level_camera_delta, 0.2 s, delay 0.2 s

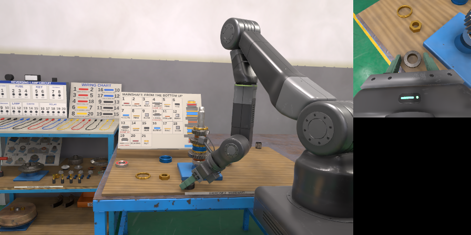R 54 372 869, -62 70 37, 52 0 86, 61. Base. Camera 403, 1 16 99, 100 -3 0

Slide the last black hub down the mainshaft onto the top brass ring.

R500500500500500500472 B500500500
